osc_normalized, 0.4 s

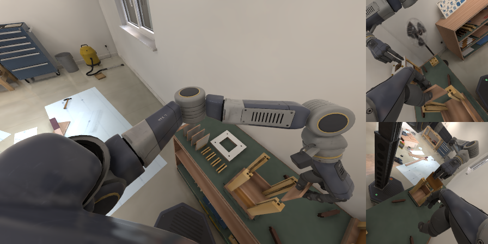R 281 -504 387, -1 0 -100, 15 99 0, 44, tips 15 17 124, 24 76 125, 6 76 125, -10 40 66, -21 39 59. L 321 -261 351, 0 0 -100, 50 86 0, 2, tips 14 -38 124, 23 -54 126, 5 -55 125, -11 -43 56, -22 -41 51. Base. Camera 103 29 753, 59 27 -76, 41 -91 0

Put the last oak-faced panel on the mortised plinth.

[-0.002, -0.002, -0.001, 0.000, 0.000, 0.000, 0.08, 0.000, 0.000, 0.000, 0.000, 0.000, 0.000, 0.000, 0.000, 0.000, 0.000, 0.000, 0.000, 0.000, 0.000, 0.000, -0.001, -0.004, -0.053, -0.016, 0.002, 0.083, 1.00, 0.000, 0.000, 0.000, 0.000, 0.000, 0.000, 0.000, 0.000, 0.000, 0.000, 0.000, 0.000, 0.000, 0.000, 0.000, 0.000, 0.000, 0.000]
